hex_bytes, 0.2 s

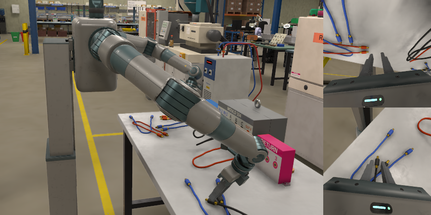R 222 647 1079, -36 87 35, 70 0 72, 29. L 129 563 1779, -29 88 -37, 79 0 -61, 29. Base. Camera 1544, 1 28 96, 100 -3 0

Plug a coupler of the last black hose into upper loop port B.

7CE7FC8CE800800800C56800800800800800800C56800800800
